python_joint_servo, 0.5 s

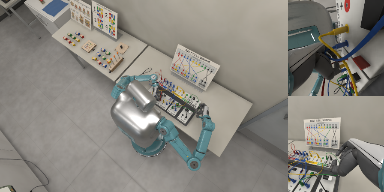R joints -30 61 53 131 98 -60 38, 375 -323 1061, 7 71 -70, 100 -9 0, 9, tips 17 30 106, 18 64 108, 7 44 75. L joints 44 30 -56 103 110 -82 -146, 314 1 895, -1 -85 -53, 100 0 0, 0, tips 18 -38 105, 21 -54 108, 6 -45 62. Torso joints 298. Base. Camera -136 -397 2387, 23 34 -91, 62 -77 -13
right.servo_j([-0.531, 1.063, 0.918, 2.291, 1.715, -1.044, 0.659])
right.gripper.move(0.009)
right.move_thumb(0.017, 0.030, 0.106)
right.move_index(0.018, 0.064, 0.108)
right.move_middle(0.007, 0.044, 0.075)
left.servo_j([0.767, 0.531, -0.969, 1.797, 1.917, -1.439, -2.542])
left.gripper.move(0.000)
left.move_thumb(0.018, -0.038, 0.105)
left.move_index(0.021, -0.054, 0.108)
left.move_middle(0.006, -0.045, 0.062)
torso.move(0.298)
base.move(0.000, 0.000, 0.000)

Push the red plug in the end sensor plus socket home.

right.servo_j([-0.531, 1.062, 0.916, 2.291, 1.715, -1.043, 0.658])
left.servo_j([0.793, 0.559, -0.956, 1.842, 1.949, -1.443, -2.502])
left.gripper.move(0.012)
left.move_thumb(0.017, -0.028, 0.107)
left.move_index(0.017, -0.066, 0.108)
left.move_middle(0.006, -0.044, 0.075)
